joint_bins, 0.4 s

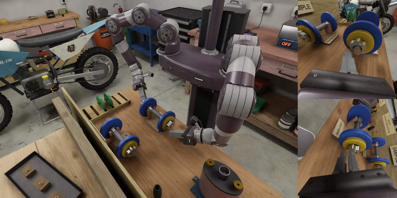R joints 59 60 35 111 -100 -47 82, 257 -202 914, 41 72 -55, 60 24 76, 13. L joints 21 81 17 108 -84 -69 137, 331 69 892, 27 -89 -36, -95 -19 -25, 0. Torso joints 841. Base. Camera 785 401 1554, -54 -57 -62, -70 71 -5

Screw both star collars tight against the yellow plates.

146 164 121 98 103 83 128 176 129 114 120 133 88 149 144 176 128 128 128 128
